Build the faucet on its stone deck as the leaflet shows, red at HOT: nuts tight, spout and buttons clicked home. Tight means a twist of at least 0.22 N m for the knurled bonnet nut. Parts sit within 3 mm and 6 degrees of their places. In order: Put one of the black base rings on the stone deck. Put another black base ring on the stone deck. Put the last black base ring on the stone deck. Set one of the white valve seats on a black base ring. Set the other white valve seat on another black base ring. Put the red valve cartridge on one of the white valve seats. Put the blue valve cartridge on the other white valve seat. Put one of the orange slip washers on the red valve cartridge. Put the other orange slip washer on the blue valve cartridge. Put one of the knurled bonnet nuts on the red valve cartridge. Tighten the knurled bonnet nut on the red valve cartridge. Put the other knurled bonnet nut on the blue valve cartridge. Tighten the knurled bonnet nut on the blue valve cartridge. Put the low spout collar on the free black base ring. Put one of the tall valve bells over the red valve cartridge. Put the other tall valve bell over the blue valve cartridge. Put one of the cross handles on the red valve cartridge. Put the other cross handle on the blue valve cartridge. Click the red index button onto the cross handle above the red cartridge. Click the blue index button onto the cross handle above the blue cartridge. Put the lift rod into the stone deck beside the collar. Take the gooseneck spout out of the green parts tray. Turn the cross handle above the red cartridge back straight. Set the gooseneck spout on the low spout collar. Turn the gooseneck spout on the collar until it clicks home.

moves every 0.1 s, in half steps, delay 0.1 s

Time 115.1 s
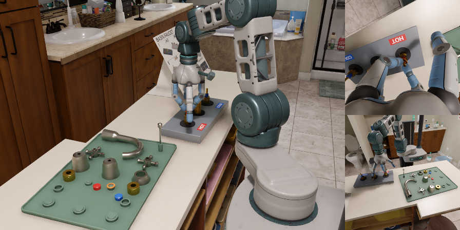C526 R511622526500600500400500498003t500489658i598500655m500512658r402500656e546529469

hold
R500502500
R499498502
hold
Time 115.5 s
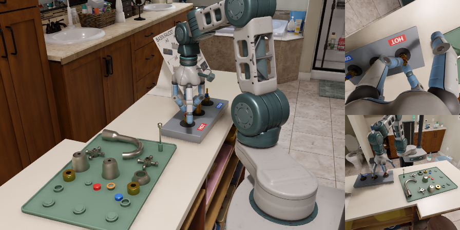C526 R511623526500600500400500498003t500489658i598500655m500511658r402500656e546529469

R501496503
R501498503
R501500503
hold
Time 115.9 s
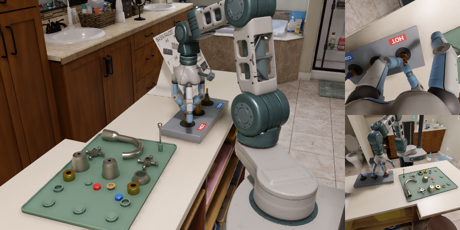C526 R511622527500600500400500498003t500489658i598500655m500511658r402500656e546529469

hold
hold
hold
R500500500
R499504502
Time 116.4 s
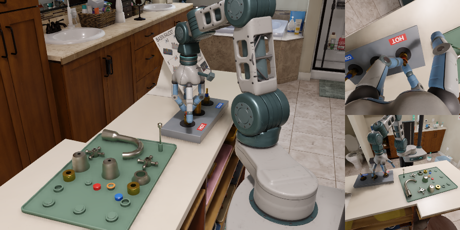C526 R511622527500600500400500498003t500489658i598500655m500511658r402500656e546529469

R499508502
R500508500
R500506500
hold
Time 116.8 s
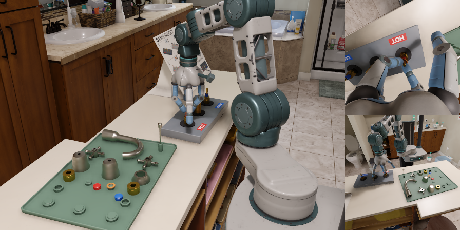C526 R511624527500600500400500498003t500489658i598500655m500512658r402500656e545530470

R500502500
hold
hold
Rt500505497i502500499m500491495r498500499
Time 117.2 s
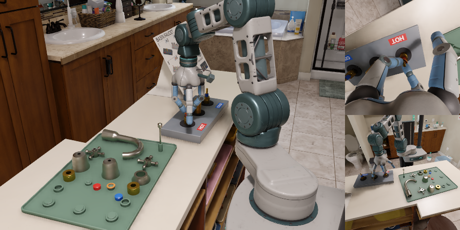C526 R511624527500600500400500498003t500489658i598500655m500512658r402500656e545530470

Rt500499498i511500494m500499497r488500493
Rt500492500i517500490m500507499r485500491
Rt500489500i521500487m500510500r477500484
Ri518500487m500510501r484500488
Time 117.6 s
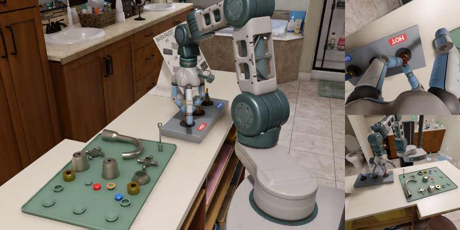C526 R511624527500600500400500498009t500485657i609500649m500514657r391500650e545530470

Ri511500491r488500491
hold
Ri502500498
Rr499500499
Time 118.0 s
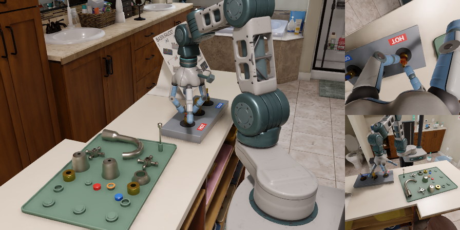C526 R511624527500600500400500498024t500478657i623500639m500522658r377500639e545530470

hold
hold
Rt500497500m500503500
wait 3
R499502497
R499508497
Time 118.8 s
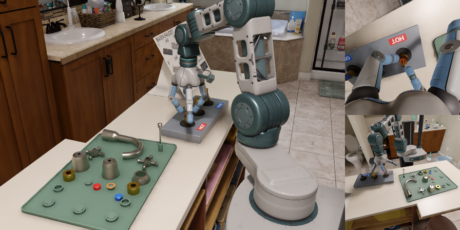C526 R511624527500600500400500498030t500475657i624500638m500524658r376500638e545530470

R499512497
R499512497
R498508499
R500504500
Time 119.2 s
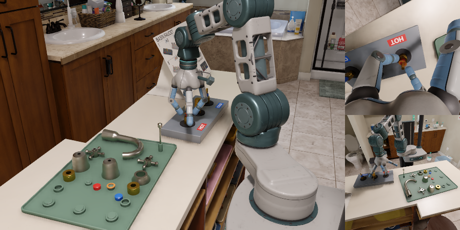C526 R511626526500600500400500498030t500475657i624500638m500525658r376500638e545530470

hold
hold
hold
Rt500505500m500495500
hold
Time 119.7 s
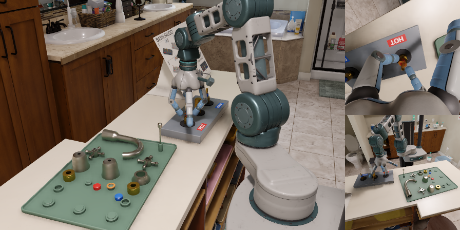C526 R511627526500600500400500498030t500475657i624500638m500525658r376500638e545530471

Rt500502500m500498500
Rt500503499i498500502m500494498r501500501
Rt500501500i501500500m500499500r500500499
Rt500504499i498500502m500494498r501500501
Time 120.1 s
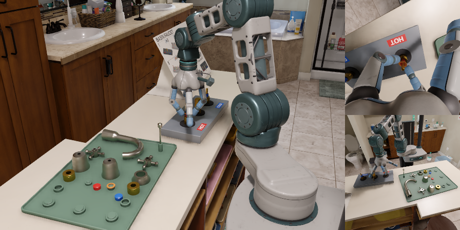C526 R511627526500600500400500498021t500480657i623500639m500520657r376500638e545530471

Ri494500505r505500504
Rt500504498m500494497r507500506
Ri493500506
R501500498503500499500t500503499i493500505m500495498r507500505
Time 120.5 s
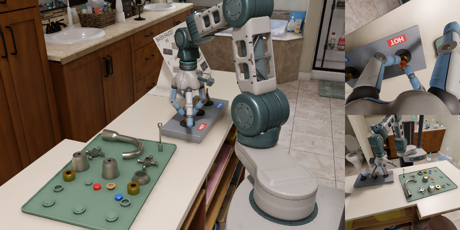C526 R511627526500600500400500498019t500481657i619500643m500519657r381500642e545530471

R499500497509500500500r507500505
R498500495516500499500t500503499i497500502m500494498r507500505
R498500495523500499500i495500503r505500504
R500500496528500499500i495500503m500495498r504500503
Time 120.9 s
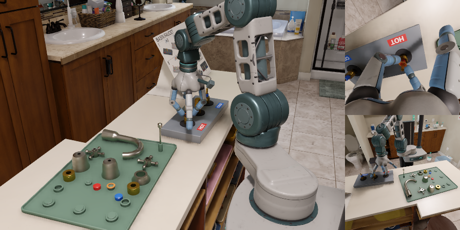C526 R511627526500600509400500498019t500481657i613500647m500519657r388500648e546529468

R501502494528500499500t500503499i496500502m500496498
R501502494526500498500t500502499i501500500m500497499r500500499
R500502496523500499500i503500498m500498499r497500498
R501504498519500499500i505500497r495500497
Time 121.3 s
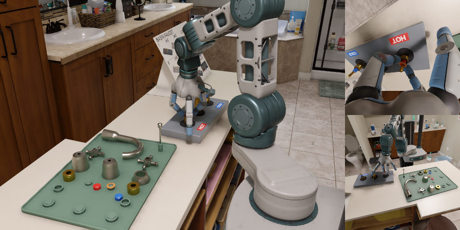C526 R511627526501596528400501498019t500481657i610500649m500519657r391500649e548527459

R501504498512500499500i504500497r495500497
R500506500m500496498
R498506499t500502499i501500499m500494498
Rt500503499i498500502r501500500
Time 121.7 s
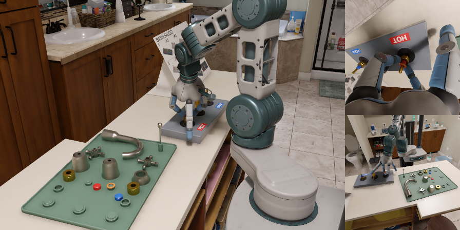C526 R511628525501594535400501498019t500481657i614500646m500519657r386500646e548527456

R500502500i496500503m500494498r503500502
R500502500t500502499m500496498
Ri500500499r503500502
Rt500499501i501500499m500502501r501500500
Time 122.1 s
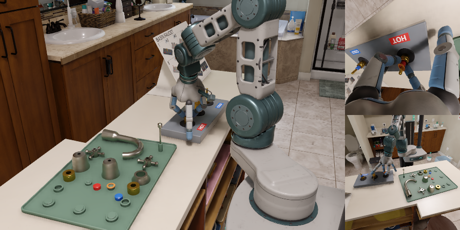C526 R511628525501594535400501498016t500482656i611500649m500517656r388500648e548527456

Ri505500496m500501501r496500497
Rt500502500m500499500
Rt500501499i502500499r498500499
Ri498500502m500499499r503500502
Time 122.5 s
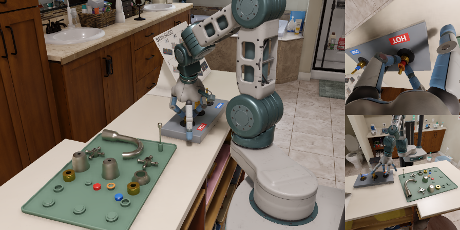C526 R511628525501594535400501498017t500482657i615500646m500517657r386500646e548527456

Rt500497500m500502500
Rt500495500i497500502m500504500
Rt500492500i502500498m500509500r498500498
Rt500494500i507500494m500509500r492500495
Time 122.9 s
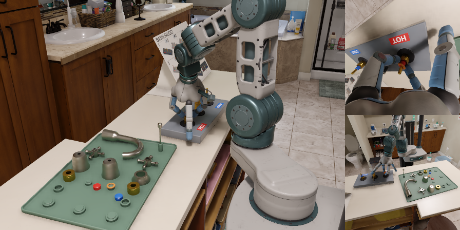C526 R511628525501594535400501498022t500478657i612500648m500519657r389500648e548527456

Ri509500493m500506501r491500493
Ri508500493m500503501r492500494
Ri506500495r494500495
Rt500499500
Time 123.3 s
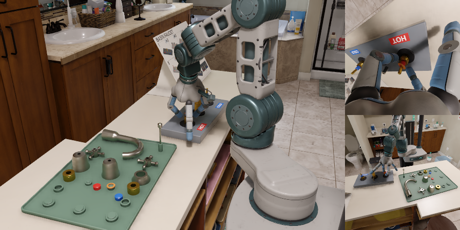C526 R511628525501594535400501498034t500473657i621500641m500527657r379500641e548527456

R499498502494500499500
R500494504481502501500i501500499
R502494505472502501500r499500499
R502492505468500501500
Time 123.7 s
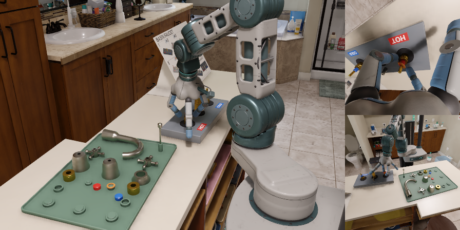C526 R511628526501596526400501499036t500473657i624500638m500527658r377500639e547527458

R499492506468500501500
R499492506468500501500
R502496505474500502500
R501498503
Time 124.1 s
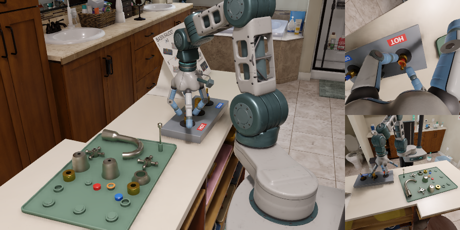C526 R511626526501600503400501499036t500472657i624500638m500527658r376500638e545529468

hold
hold
hold
hold
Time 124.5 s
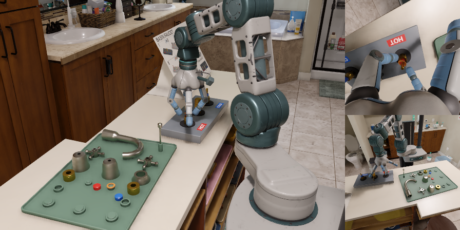C526 R511626526500600500400500499036t500472657i624500638m500527658r376500638e545530470

R500500500500460500500
R500500500500422500500
R502500501500406500500
R500500500500406500500
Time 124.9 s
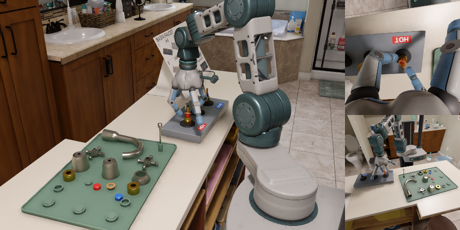C526 R511626526500600500407500463036t500472657i624500638m500527658r376500638e546530471

R500500500500406500500
R500500500500406500500
R500500500500406500500
R501500498500412500500
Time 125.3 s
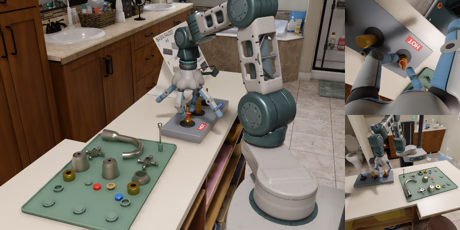C526 R511626526500600500454500411036t500472657i624500638m500527658r376500638e548530472

R500504496500444500500
R499508493
R498510492500498500500
R499508493
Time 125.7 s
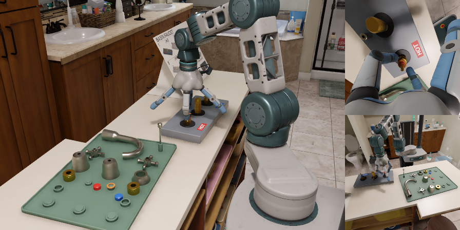C526 R511627525500600500486500401036t500472657i624500638m500527658r376500638e549531472

R498504495
R498502495
R498500495
R500498496
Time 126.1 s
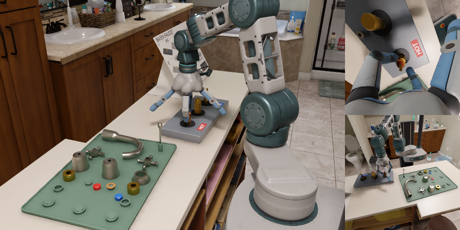C526 R511628524500600500486500401036t500472657i624500638m500527658r376500638e549530472

hold
R499496497t500500501
R499496497
R499494497
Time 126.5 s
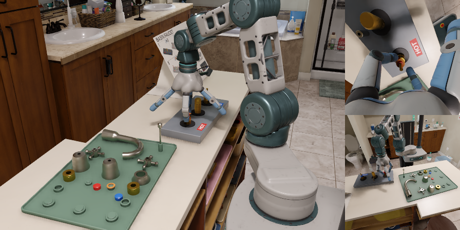C526 R511627523500600500485500401036t500472658i624500638m500527658r376500638e549530471

Rt500501500
R500496500
Rt500502499
Rt500501499
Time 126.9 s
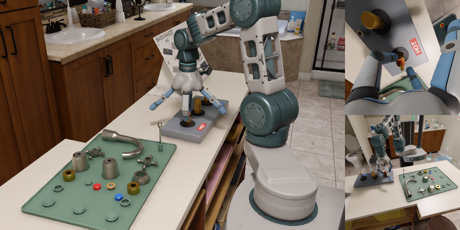C526 R511627523500600500485500401036t500472658i624500638m500527658r376500638e549530471

hold
hold
R500502500
R501504503
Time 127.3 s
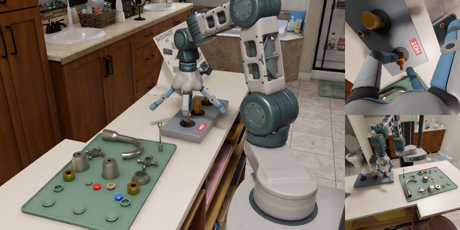C526 R511627523500600500485500401035t500473657i624500638m500527658r376500638e549530471

R502504505
R501502507
R502498510
R502496510
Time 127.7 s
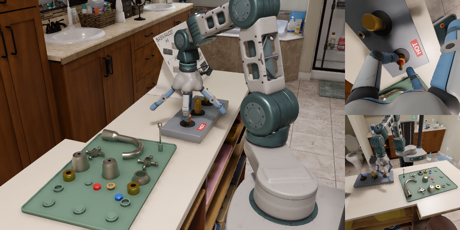C526 R511627524500600500485500401035t500473657i624500638m500527658r376500638e549530472

hold
hold
hold
R500484500
R500466500
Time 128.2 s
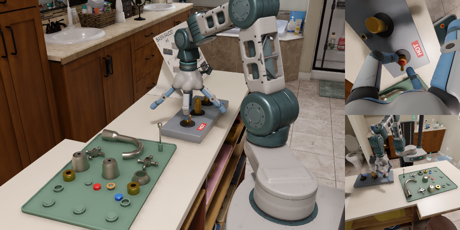C526 R511627525500600500485500401035t500473657i624500638m500527658r376500638e549531472

R498452499
R496448495
R483446477500506500500
R466448453500512500500
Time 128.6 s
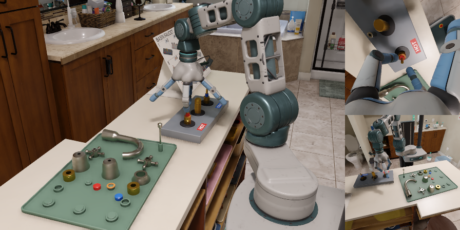C526 R511618525500600500485500401035t500473657i624500638m500527658r376500638e551529469

R450462428500518500500e503492461
R440482412500522500500
R438496408498524499500
R434502406498526499500
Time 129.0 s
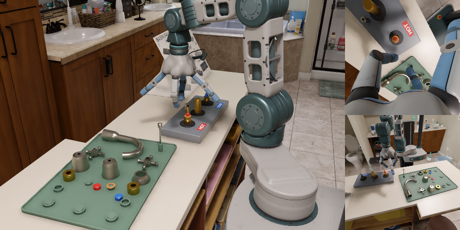C526 R501610511500600501473501404035t500473657i624500638m500527658r376500638e551528461

R434504406498528499500
R437504405498530499500
R437504405498530499500
R434504406499530502500
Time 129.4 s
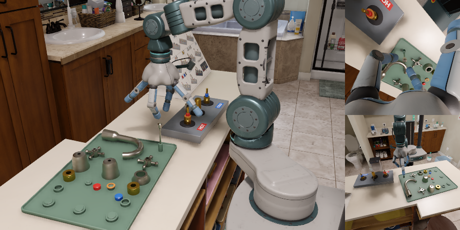C526 R488610491501600501453501412035t500473657i624500638m500527658r376500638e547527454

R436504407499530502500
R437504405498530499500
R437504405498530499500
R436506407499528502500
